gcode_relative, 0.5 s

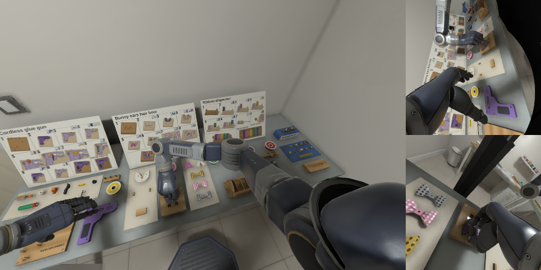R 376 45 42, -5 0 -100, -100 8 5, 0, tips 18 37 107, 18 56 108, 7 44 74, -10 40 66, -22 39 59. L 310 353 179, 27 17 -95, -43 90 4, 96, tips 15 12 123, 21 -106 124, 4 -106 125, -13 -107 122, -28 -104 102. Base. Camera 110 -20 687, 66 -18 -73, -26 -96 0

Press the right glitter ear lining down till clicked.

T1 G91 G1 X0.2 Y0.6 Z0.2 A0.1 B0.2 C-4.6 S0.0
T1 M100 (thumb) 0.1 1.6 -0.7
T1 M100 (index) 0.7 0.6 0.2
T1 M100 (middle) -0.1 -0.1 0.2
T1 M100 (ring) 0.3 0.0 0.3
